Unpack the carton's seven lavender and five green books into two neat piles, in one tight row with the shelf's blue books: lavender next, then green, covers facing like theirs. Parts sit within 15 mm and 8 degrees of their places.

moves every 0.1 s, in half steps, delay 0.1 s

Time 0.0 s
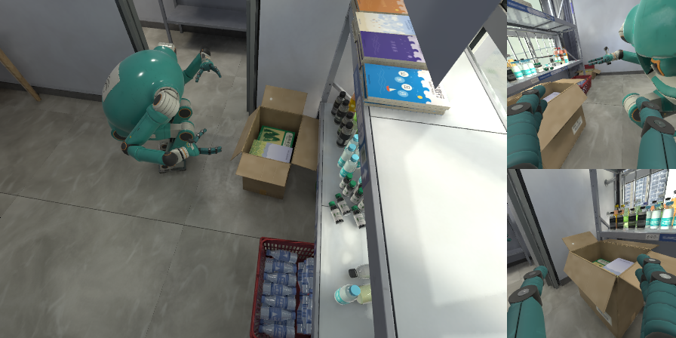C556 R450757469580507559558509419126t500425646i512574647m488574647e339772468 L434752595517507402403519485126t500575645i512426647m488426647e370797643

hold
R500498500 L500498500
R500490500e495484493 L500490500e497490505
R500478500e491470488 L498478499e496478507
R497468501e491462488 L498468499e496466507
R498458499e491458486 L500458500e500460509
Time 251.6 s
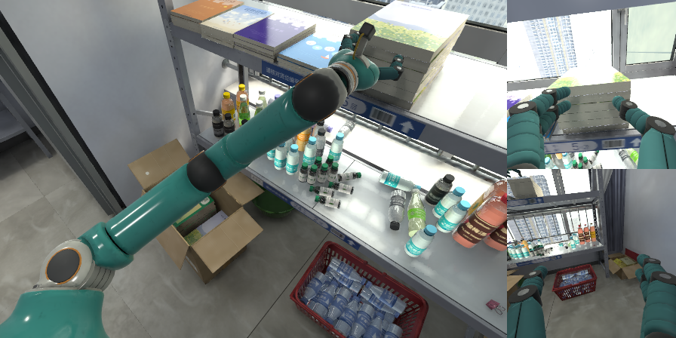C549 R498681167578507562562509422126t500425646i512574647m488574647e382695147 L560569382568505573572515432061t500539645i512462646m488462647e470620352

L485530477505510512500
L494516490
L500504496500502502500
hold
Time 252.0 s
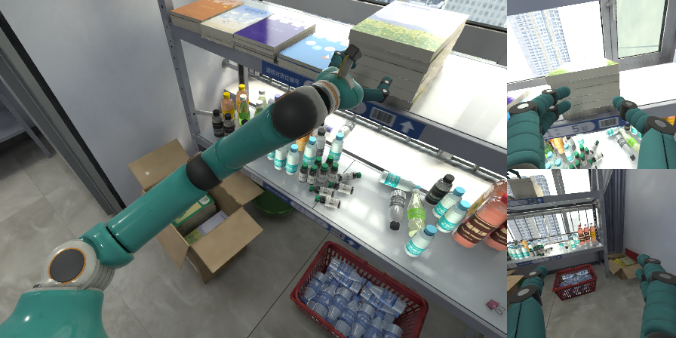C549 R498681167578507562562509422126t500425646i512574647m488574647e382695147 L555574376572507569566521428061t500539645i512462646m488462647e467625357

hold
hold
hold
L502500502
hold
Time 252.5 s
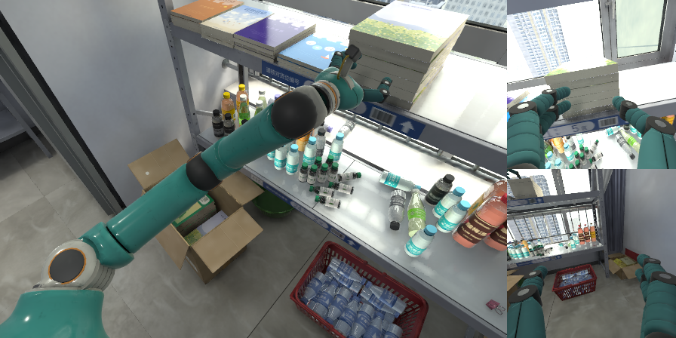C549 R498681167578507562562509422126t500425646i512574647m488574647e382695147 L556575376572508568566521428061t500539645i512462646m488462647e467625357

hold
hold
L495516488504506506500
L489534479507512512500
L487542479509514514500
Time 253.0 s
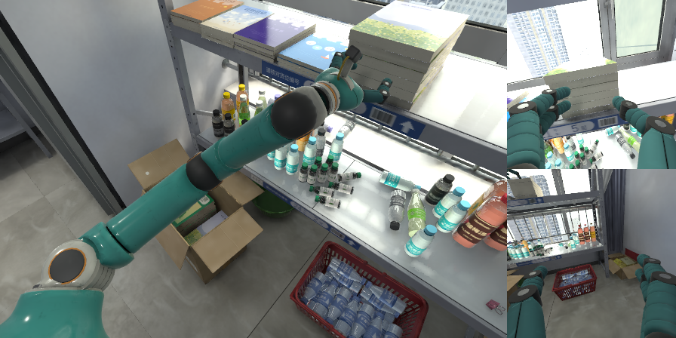C549 R498681166578507562562509422126t500425646i512574647m488574647e382695147 L555576375574508567564523427061t500539645i512462646m488462647e466626358

L489544479509516516500e472522531
L491546478509518516500
L491546478509518514500
L491546478509518514500
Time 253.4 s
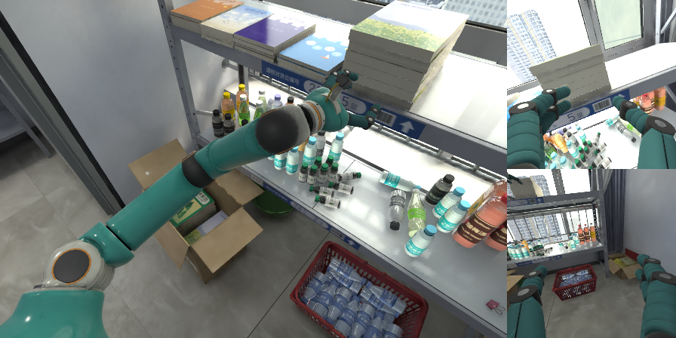C549 R498681167578507562562509422126t500425646i512574647m488574647e382695147 L553587370581512557550536421061t500539645i512462646m488462647e460632365

L491548478509518514500
L491546478509518514500
L491546478509518514500
L491546478511518513500
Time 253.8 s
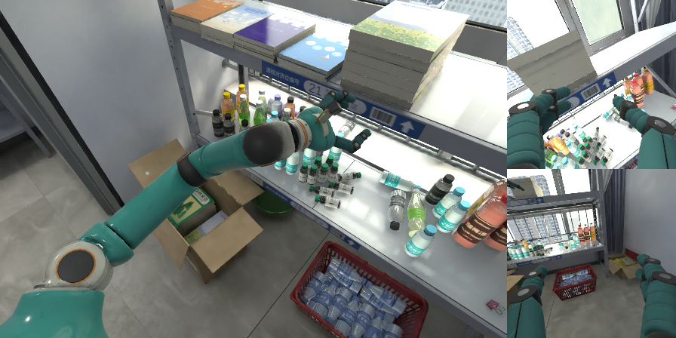C549 R498681167578507562562509422126t500425646i512574647m488574647e382695147 L551596365586516548537545419061t500539645i512462646m488462647e455636369

L491546480511518511500e467512522
L491546478511520511500
L491546478511520511500
L491548478513520511500
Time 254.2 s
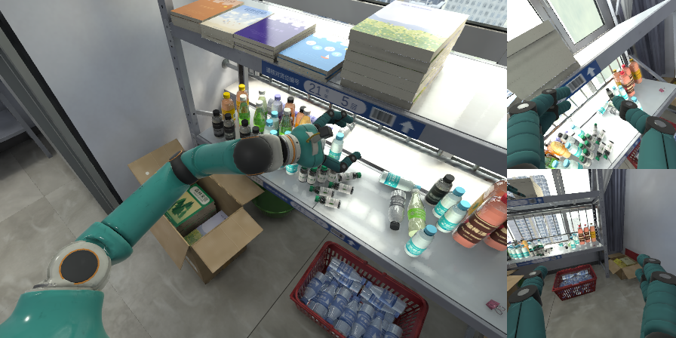C549 R498681167578507562562509422126t500425646i512574647m488574647e382695147 L549606360590521537521554419060t500539645i512462646m488462647e449640374

L491546478513520511500
L491546480513518511500
L491546480513520511500
L491546478512520509500
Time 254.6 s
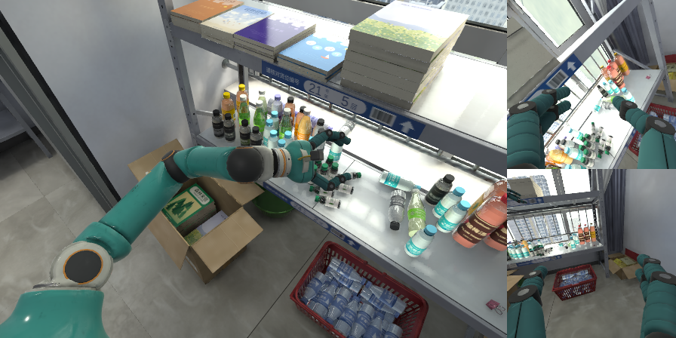C549 R498681167578507562562509422126t500425646i512574647m488574647e382695147 L546618354593526525503564423060t500539645i512462646m488462647e440643378

L491546478512520507500e467502514
L491546478512520509500
L491546478512520509500
L491548478512520507500
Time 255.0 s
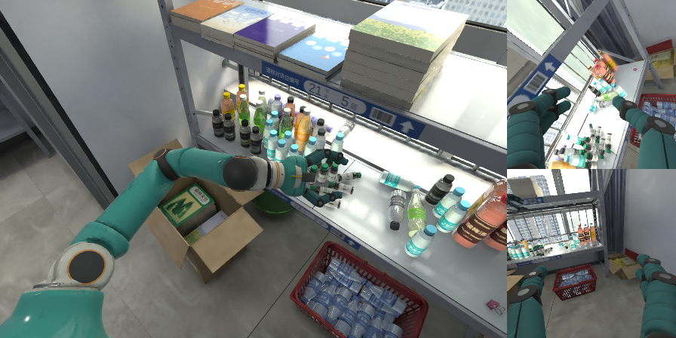C549 R498681167578507562562509422126t500425646i512574647m488574647e382695147 L544627350595529515489570430060t500539645i512462646m488462647e435644380

L491548478514522507500
L491546480514522507500
L491546478514522507500
L491546478514522507500
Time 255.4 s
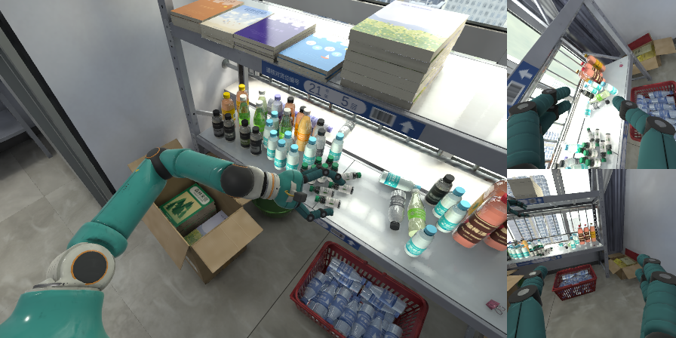C549 R498681167578507562562509422126t500425646i512574647m488574647e382695147 L542637345594533503475576440060t500539645i512462646m488462647e429644382

L491546478514520505500
L491546478514520505500
L491546478514522505500e482494505
L491546478514522505500e484494505
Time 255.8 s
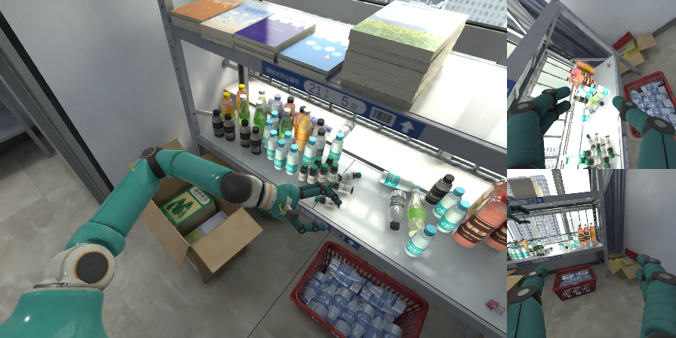C549 R498681167578507562562509422126t500425646i512574647m488574647e382695147 L540647340593537492464581454060t500539645i512462646m488462647e425645383

L491546478514522503500e488496503
L493548478514522503500
L491546480514522503500
L491546478514524503500
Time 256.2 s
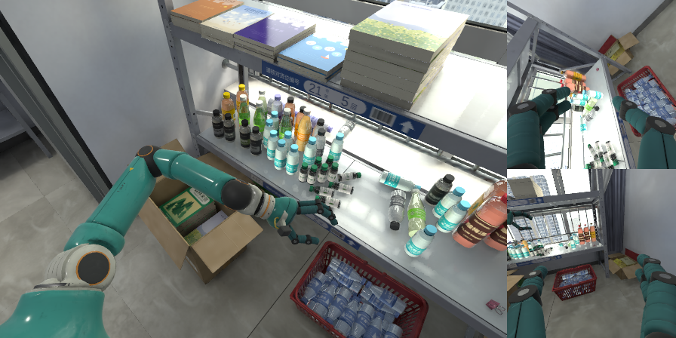C549 R498681167578507562562509422126t500425646i512574647m488574647e382695147 L538658334589541481455584470060t500539645i512462646m488462647e422644384

L491546478514524503500
L491546478514522503500
L491546478514522501500
L491548478514524501500
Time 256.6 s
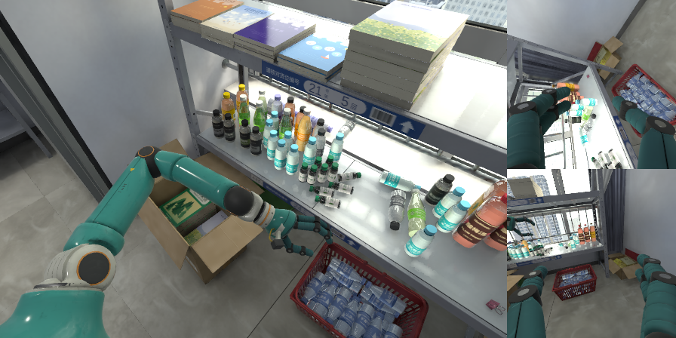C549 R498681167578507562562509422126t500425646i512574647m488574647e382695147 L536668329584545471450586488060t500539645i512462646m488462647e422645384

L491546478514524501500
L491544476514524499500
L491546476514524499500
L491546478514524499500
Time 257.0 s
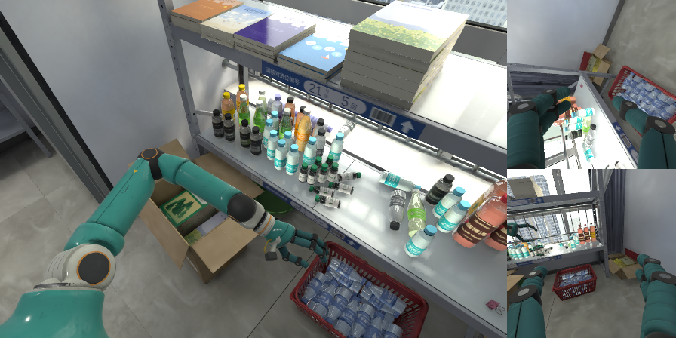C549 R498681167578507562561509422126t500425646i512574647m488574647e382695147 L534678324579549462450586507060t500539645i512462646m488462647e423647384

L491546478514524499500
L491546478514524499500e514508495
L493544478514522499500e516506495
L495526486508514500500e508506498
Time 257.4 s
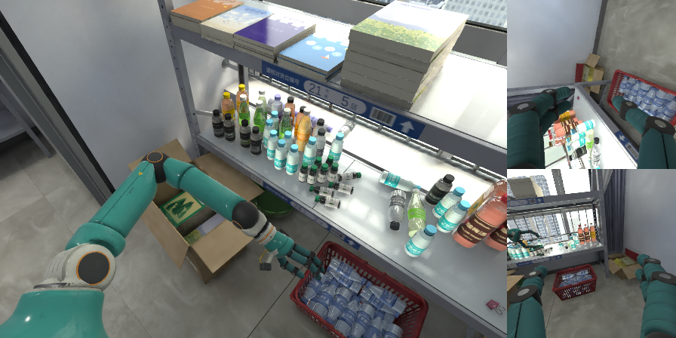C549 R498681167578507562561509422126t500425646i512574647m488574647e382695147 L532689319572552454454585525060t500539645i512462646m488462647e425649383

hold
hold
L500500500
B500500501
B501505509
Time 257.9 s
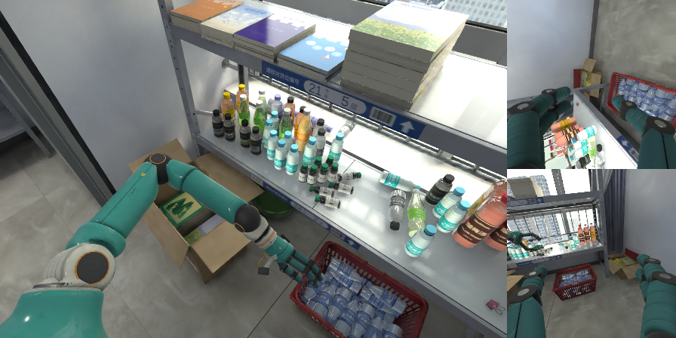C549 R498681167578507562562509422126t500425646i512574647m488574647e382695147 L531692317569554452456584531060t500539645i512462646m488462647e426650382

B502512523
B502520539
B503526551
B503529557
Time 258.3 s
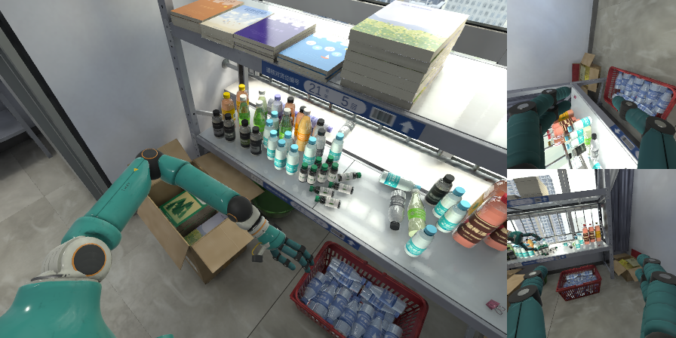C549 R502682178574507567567509426126t500425646i512574647m488574647e387695151 L525692331572554456454584528060t500539645i512462646m488462647e416650389

B503529557
B503527551
B502521541
B501513527
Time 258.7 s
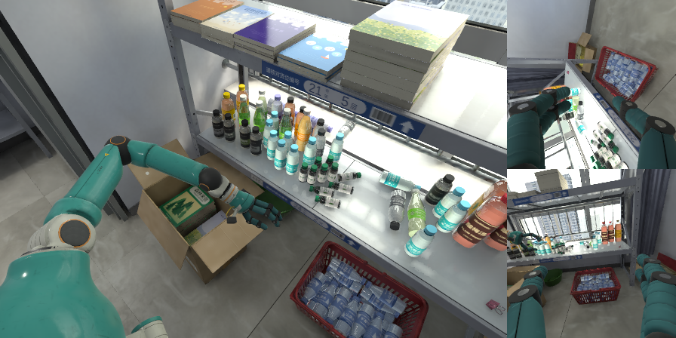C549 R509681210561507579578509438126t500425646i512574647m488574647e400695164 L506692365578554469450584519060t500539645i512462646m488462647e388650403

B501505512
hold
hold
hold
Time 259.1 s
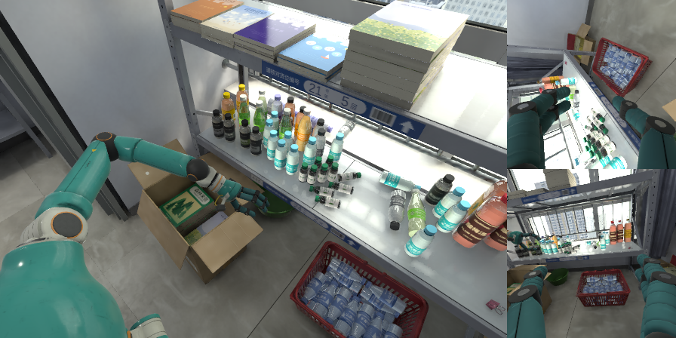C549 R510681220557507582581509442126t500425646i512574647m488574647e404695168 L499692374580554473449584517060t500539645i512462646m488462647e380650406

hold
hold
L471522515502486508500t500504500i500496500m500496499
L441544531505474516500t500513500i500487500m500487499
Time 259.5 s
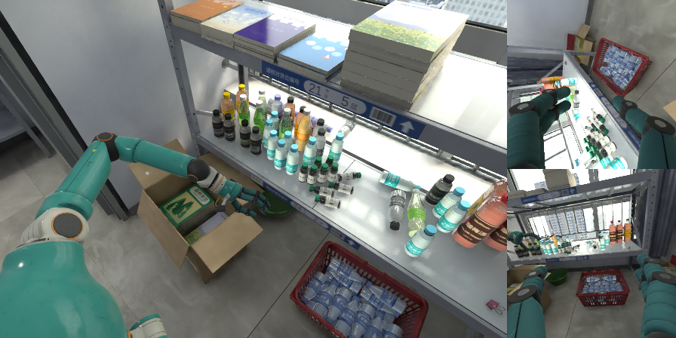C549 R510681219557507582581509442126t500425646i512574647m488574647e404695168 L499692373580554473449584517060t500539645i512462646m488462647e380650406

L432552535505470518500t500520500i500479500m500480499
L434552537505468518500t500524500i500476500m500476500
L436552537503468518500t500516500
L434552535501470518500t500509500
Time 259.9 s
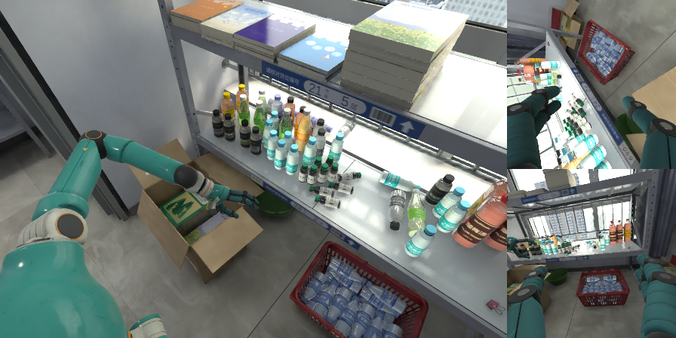C549 R510681219557507582581509442126t500425646i512574647m488574647e404695168 L483705382575566494434575505106t500562646i512439647m488439647e369647405

L434552535501470518500
L436552535499470518500
L436552535497470520500
L434554535497470520500
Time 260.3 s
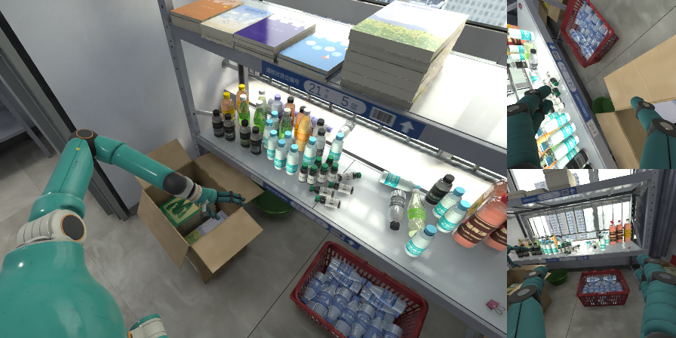C549 R510681219557507582581509442126t500425646i512574647m488574647e404695168 L469717390565576509425565489116t500567646i512434647m488434647e363645404

L434552535497468518500
L434552535495468518500
L436554535493470518500
L436554537493470518500
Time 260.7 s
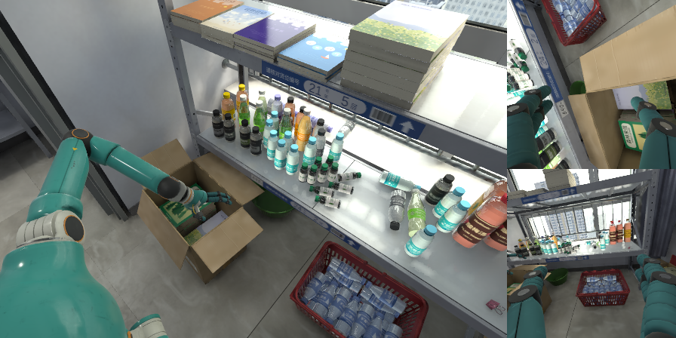C549 R510681219557507582581509442126t500425646i512574647m488574647e404695168 L455727397551584519422555471116t500568646i512434647m488434647e361644404

L434552537493470516500
L436552537491470516500
L440556535491472516500
L443560531491474514500
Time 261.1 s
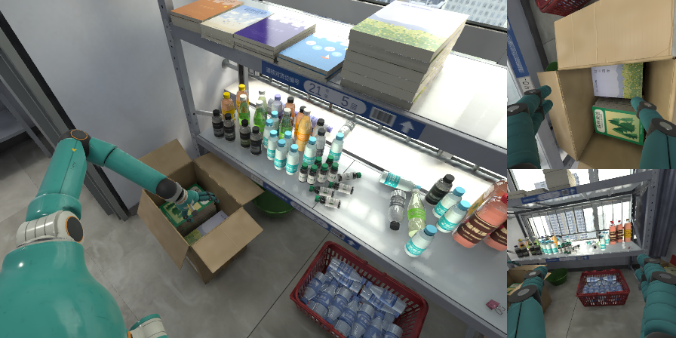C549 R510681219557507582581509442126t500425646i512574647m488574647e404695168 L441739406535591523424542450116t500568646i512434647m488434647e359645403

L457568524493480510500
L475578515494488506500
L488588509496494504500
L498592504498498504500
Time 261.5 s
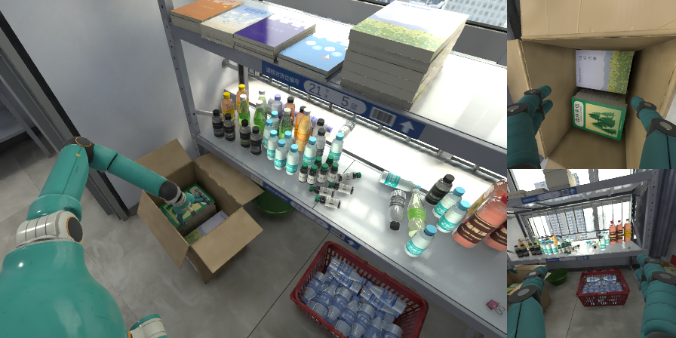C549 R510681219557507582581509442126t500425646i512574647m488574647e404695168 L431755411524595521430532436116t500568646i512434647m488434647e358653402

L504594502498500502500e519576487
L502596500498502502500
L502594500498502502500
L502596500498500502500
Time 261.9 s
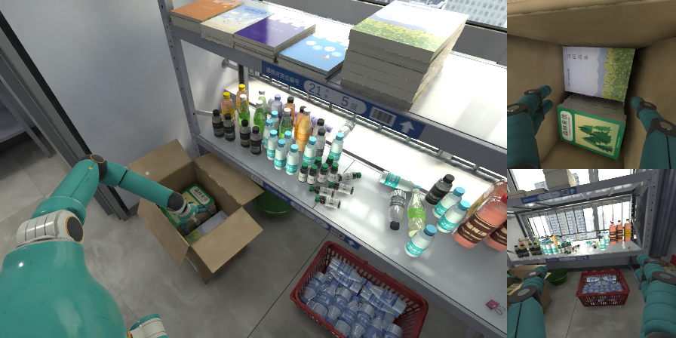C549 R510681219557507582581509442126t500425646i512574647m488574647e404695168 L431776412522596520430529435116t500568646i512434647m488434647e362670399

L502596502
L502594502498500502500
L502584502
L502570502500500502500e539546474
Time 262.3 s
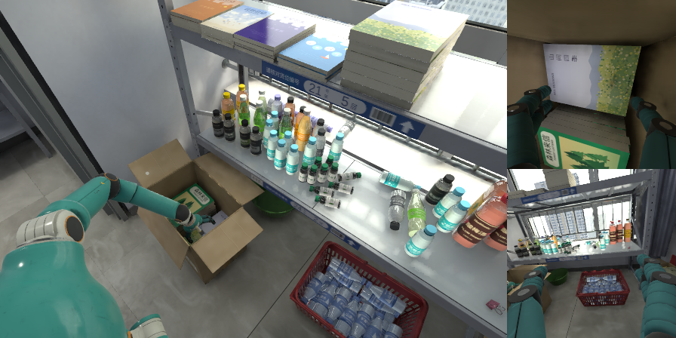C549 R510681219557507582581509442126t500425646i512574647m488574647e404695168 L431798412520596518429527435116t500568646i512434647m488434647e368686393

L500550500e529530483
L502528500500500500500
L500514500
L500504502
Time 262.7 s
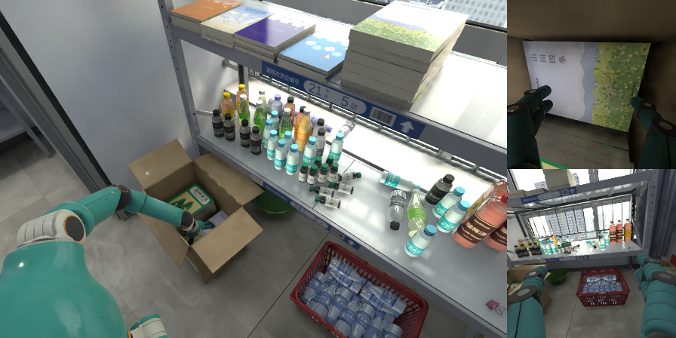C549 R510681219557507582581509442126t500425646i512574647m488574647e404695168 L431809411519597517429526435116t500568646i512434647m488434647e375694389

hold
hold
Le506494504
Le517484511
Le525478517
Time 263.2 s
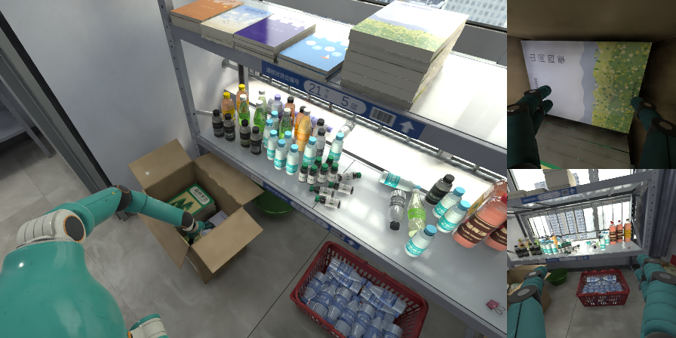C549 R510681219557507582581509442126t500425646i512574647m488574647e404695168 L431810412519597517429526435116t500568646i512434647m488434647e376694389

L498500502e527478519
Le529478517
L498500502e529480513
Le529480511
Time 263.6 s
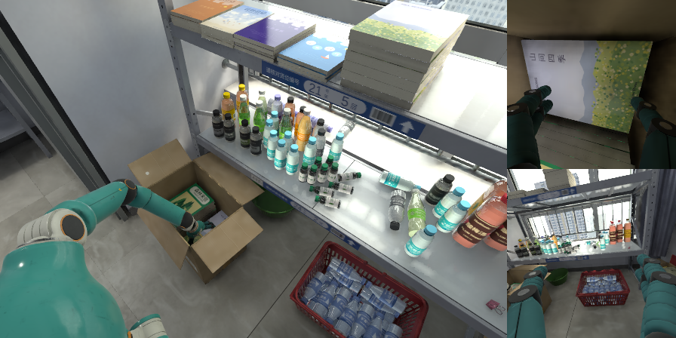C549 R510681219557507582581509442126t500425646i512574647m488574647e404695168 L431810411519597517429526435116t500568646i512434647m488434647e381689392

Le531482510
L500498502e530482508
Le528484507
L500500502502498500500e528486505
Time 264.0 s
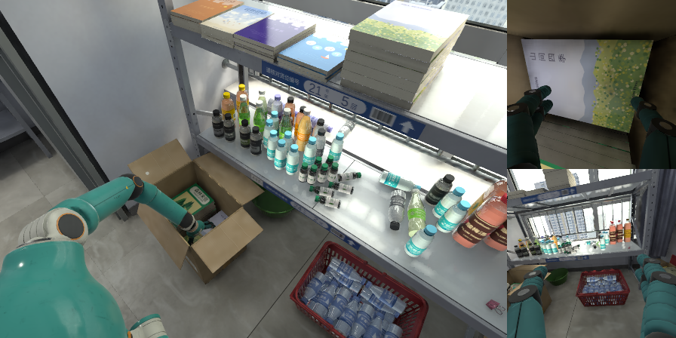C549 R510681219557507582581509442126t500425646i512574647m488574647e404695168 L431810412519597517429526435116t500568646i512434647m488434647e388685394

Le528488503
Le524490501
L500498500
hold
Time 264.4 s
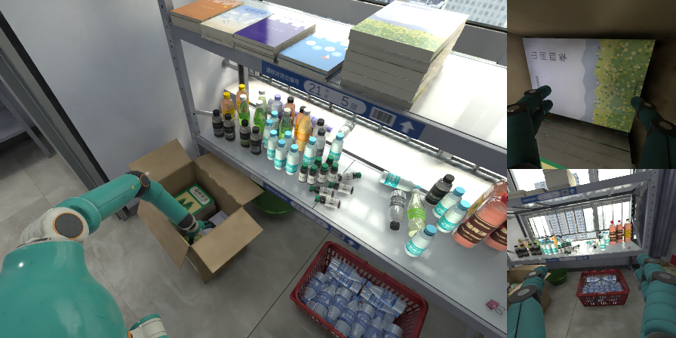C549 R510681219557507582581509442126t500425646i512574647m488574647e404695168 L431810412519597518429526434116t500568646i512434647m488434647e394683395

hold
hold
L494510496496500502500
L490520495494500506500
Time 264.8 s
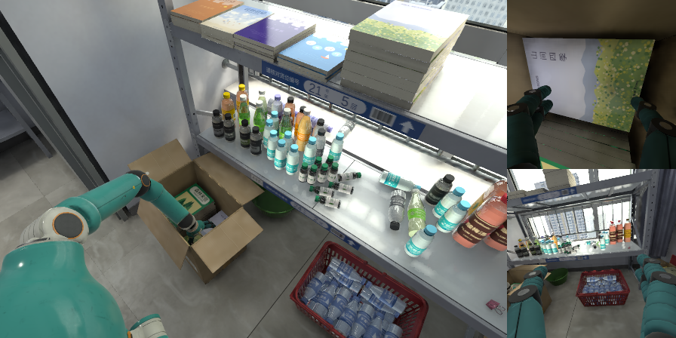C549 R510681219557507582581509442126t500425646i512574647m488574647e404695168 L431810412519597517429525434116t500568646i512434647m488434647e394683395

L490524495494500508500
L490522495494500506500
L485526489492500506500
L488524495494500506500
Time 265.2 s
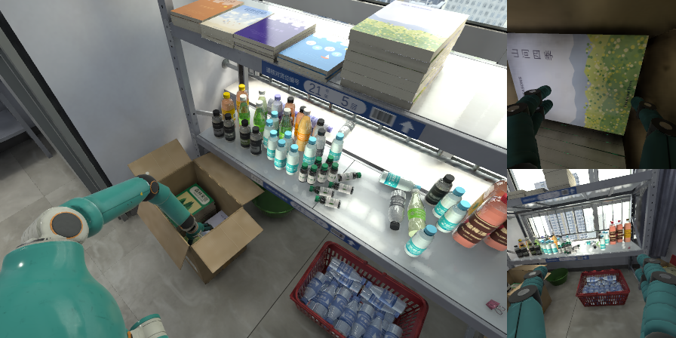C549 R509681219557507582581509442126t500425646i512574647m488574647e404695168 L427816409513598511428517433116t500568646i512434647m488434647e404686391

L502522508500500502500
L507530512502500500500
L508532508504502498500
L512530509506500496500t500495501
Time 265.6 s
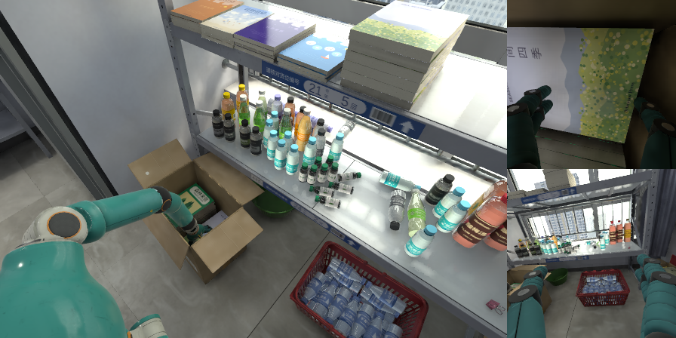C549 R510681219557507582581509442126t500425646i512574647m488574647e404695168 L428821410512599511427516433121t500572644i512434647m488434647e413690384

L517516517510500492500
L523502525511500489500t500490503
L521496525510500492500t500486504
L517496521t500480506
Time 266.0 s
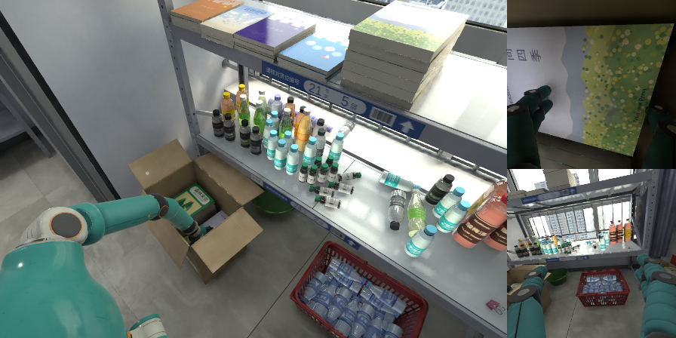C549 R509681219557507582581509442126t500425646i512574647m488574647e404695168 L430824411517597515428522434126t500582640i512434647m488434647e409696380

L513496517t500475508
L513492517t500472509
Lt500469509
Lt500466509
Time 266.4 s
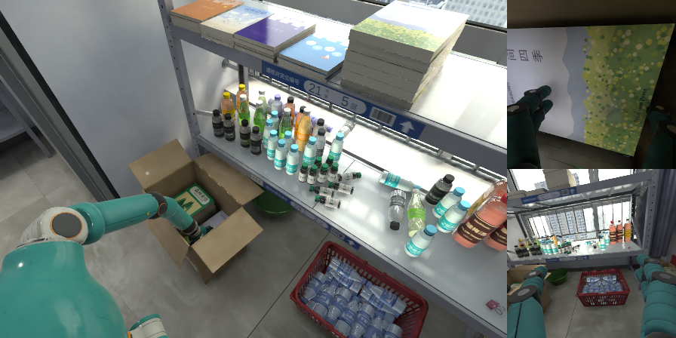C549 R509681219557507582581509442126t500425646i512574647m488574647e404695168 L430824411517597515428523434126t500581640i512434647m488434647e408695382

Lt500464508
Lt500463508
Lt500461507
L507494514506498494500t500460507
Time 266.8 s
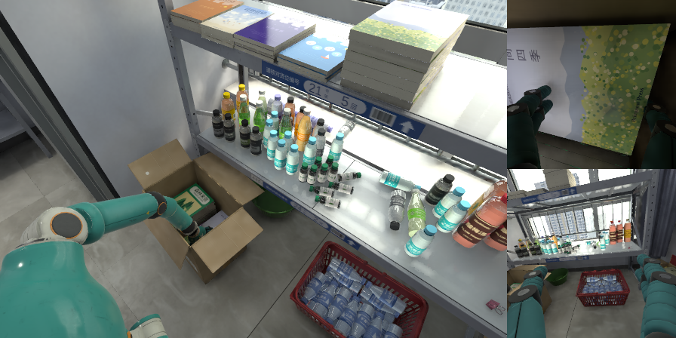C549 R509681219557507582581509442126t500425646i512574647m488574647e404695168 L429824411517597515428522434126t500578642i512434647m488434647e408695382

L504488510t500459506
L517480517508500492500t500462505
L521482519t500462504
L517480515506502494500t500459505
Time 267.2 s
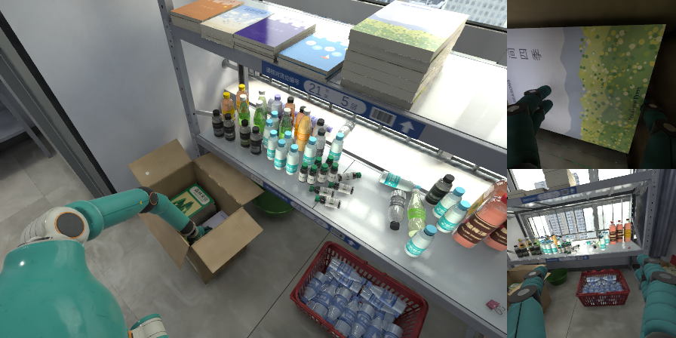C549 R510681220557508582581509442126t500425646i512574647m488574647e404695168 L429822411518597517429525434124t500576643i512434647m488434647e399694386

L515466513506502494500t500457505
L513450513506500492500
L513440513508500492500
L517438515508500492500t500455505
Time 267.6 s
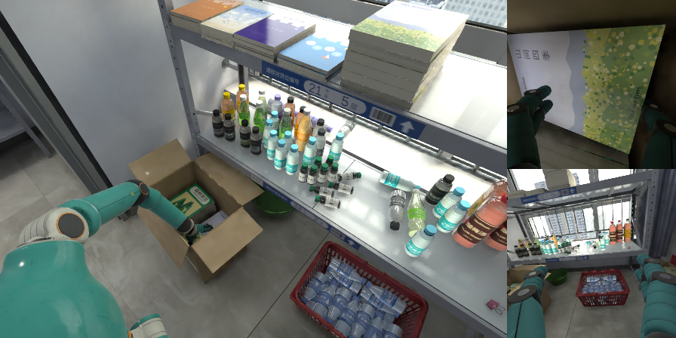C549 R510681219557507582581509442126t500425646i512574647m488574647e404695168 L429815411521596519429528435125t500577643i512434647m488434647e391690391

L521436517507500490500
L525432523511500487500t500459503
L529428527517500483500t500462502
L531428528519500477500
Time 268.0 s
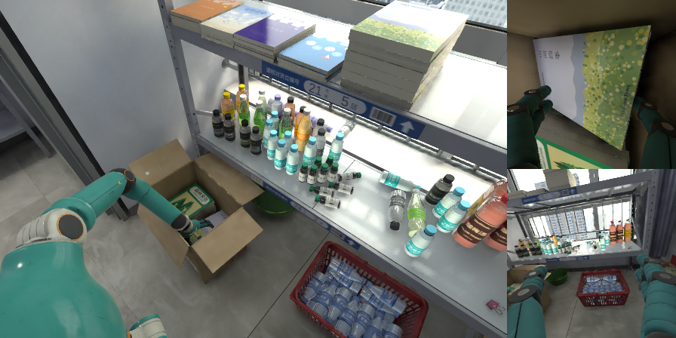C549 R509681219557507582581509442126t500425646i512574647m488574647e404695168 L428802411524594523430533436117t500568645i512434647m488434647e381681397

L533428528523500473500
L535432528525502473500t500465502
L535436528527502471500t500466502e454496494
L537440528528500467500t500467502e457506490
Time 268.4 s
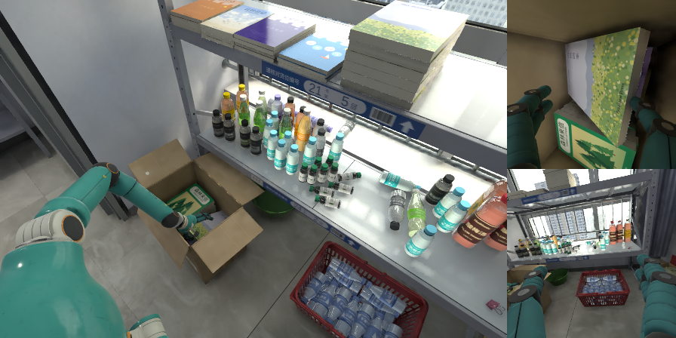C549 R509681219557507582581509442126t500425646i512574647m488574647e404695168 L430789413536587533435549441114t500565645i512434647m488434647e368676399

L537448528528500467500t500469502
L537458526526500469500
L533476524t500472503
L531492522513500483500t500474503
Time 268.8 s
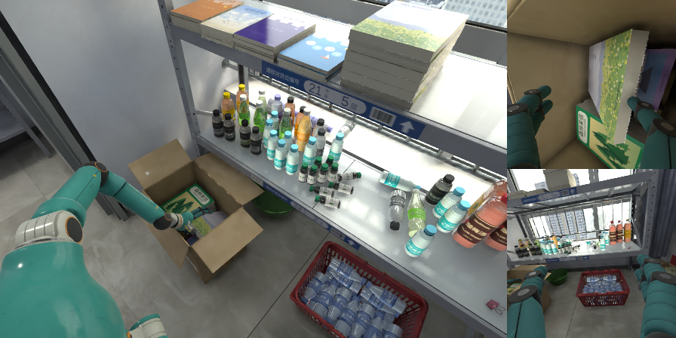C549 R509681219557507582581509442126t500425646i512574647m488574647e404695168 L432779414547577543443564448109t500561646i512434647m488434647e360674398

Lt500478503
Lt500480503
L531498522513500485500t500481504
L531492522517500481500t500481504
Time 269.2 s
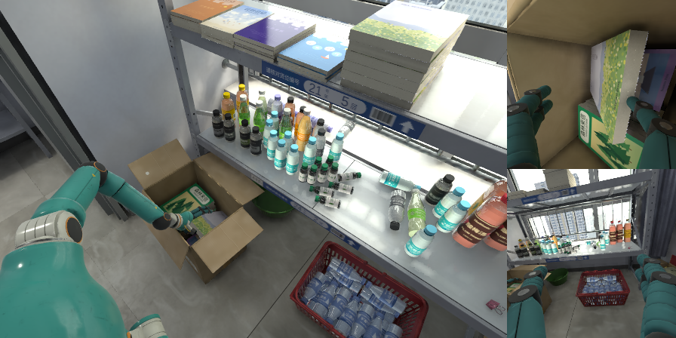C549 R509681219557507582581509442126t500425646i512574647m488574647e404695168 L432778414548576543443564449111t500562646i512434647m488434647e360674398

L531488522519500477500t500481504
L531488522521498475500t500479504
L531488522523498473500t500479504
L533486522523500473500
